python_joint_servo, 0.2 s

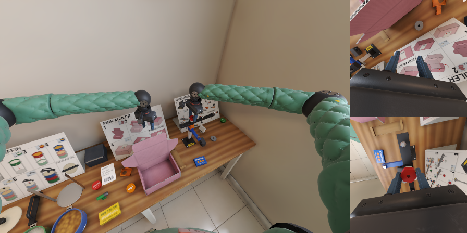R joints 78 44 -92 106 -101 81 -53, 742 -161 274, 0 3 -100, 90 44 1, 38. L joints 81 43 -97 115 77 -81 52, 676 122 281, 1 0 -100, 37 93 0, 46. Torso joints 860. Base. Camera 149 -6 863, 72 -5 -69, -7 -100 0
right.servo_j([1.354, 0.769, -1.598, 1.859, -1.770, 1.417, -0.923])
right.gripper.move(0.038)
left.servo_j([1.412, 0.749, -1.686, 2.007, 1.352, -1.411, 0.907])
left.gripper.move(0.046)
torso.move(0.860)
base.move(0.000, 0.000, 0.000)

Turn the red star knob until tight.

right.servo_j([1.334, 0.767, -1.573, 1.858, -1.784, 1.440, -0.445])
right.gripper.move(0.028)
